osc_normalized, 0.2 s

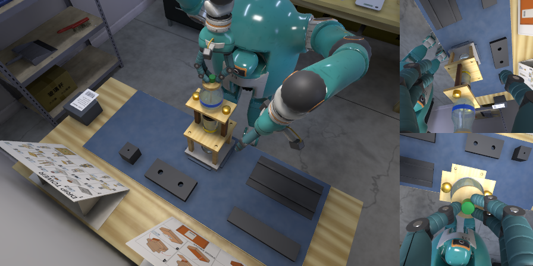R 438 -35 441, 13 -2 -99, 8 -100 3, 12, tips 0 -15 146, 12 14 147, -12 14 147. L 554 130 393, -14 -21 -97, 83 -56 0, 100, tips 0 59 146, 12 -58 147, -12 -58 147. Base. Camera 913 129 943, -48 -22 -85, -37 93 -3

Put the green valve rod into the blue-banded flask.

[0.000, 0.000, 0.000, 0.000, 0.000, 0.000, 0.69, 0.000, -0.027, 0.002, 0.000, 0.028, 0.002, 0.000, 0.027, 0.001, 0.000, 0.000, 0.000, 0.000, 0.000, 0.000, -0.59, 0.000, 0.000, 0.000, 0.000, 0.000, 0.000, 0.000, 0.000, 0.000, 0.000, 0.000, 0.000]
